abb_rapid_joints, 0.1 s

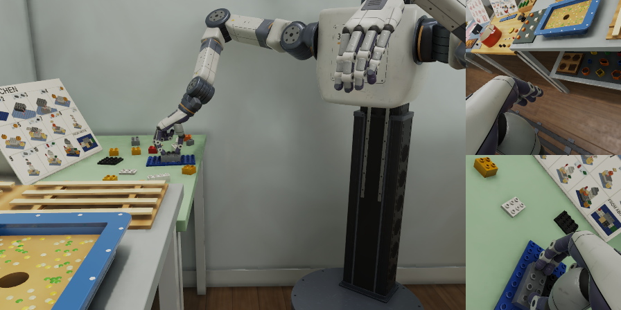R joints 21 102 -61 123 27 -50 106, 368 -521 803, 1 -1 -100, 72 -70 1, 31, tips 14 23 124, 23 70 125, 7 70 125, -10 40 66, -22 39 60. L joints 75 38 -45 104 53 -103 45, 590 202 1086, 0 0 -100, -100 0 0, 96, tips 15 12 123, 21 -106 124, 4 -106 125, -13 -107 122, -28 -104 102. Torso joints 647. Base. Camera 1261 486 1150, -74 -61 -26, -63 77 -1
T_ROB_R: MoveAbsJ [20.8,102.2,-61.2,122.7,27.4,-50.0,105.8], vmax, fine, tool0;
T_ROB_R: g_MoveTo 31.4;
T_ROB_R: Set_thumb [13.8,23.4,123.6];
T_ROB_R: Set_index [23.3,69.8,124.8];
T_ROB_R: Set_middle [6.7,69.9,124.8];
T_ROB_R: Set_ring [-9.9,40.3,66.1];
T_ROB_R: Set_little [-21.7,39.0,59.9];
T_ROB_L: MoveAbsJ [74.9,38.3,-45.0,103.9,53.5,-103.5,45.0], vmax, fine, tool0;
T_ROB_L: g_MoveTo 96.0;
T_ROB_L: Set_thumb [15.0,12.0,123.1];
T_ROB_L: Set_index [21.1,-105.6,124.2];
T_ROB_L: Set_middle [4.0,-106.2,125.3];
T_ROB_L: Set_ring [-12.6,-106.9,121.5];
T_ROB_L: Set_little [-28.1,-104.4,102.2];
Set_torso [647.2];
Set_base [0.0,0.0,0.0];

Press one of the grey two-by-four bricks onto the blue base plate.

T_ROB_R: MoveAbsJ [20.1,99.7,-63.0,121.0,23.4,-50.0,108.2], vmax, fine, tool0;
T_ROB_R: g_MoveTo 31.5;
T_ROB_R: Set_thumb [14.8,25.4,123.6];
T_ROB_R: Set_index [23.8,71.6,125.3];
T_ROB_R: Set_middle [5.7,69.9,124.8];
T_ROB_R: Set_ring [-10.0,40.3,66.2];
T_ROB_R: Set_little [-20.7,39.0,58.9];
T_ROB_L: MoveAbsJ [74.8,38.4,-45.1,103.9,53.4,-103.5,45.1], vmax, fine, tool0;
Set_torso [645.9];
Set_base [0.0,0.1,0.0];
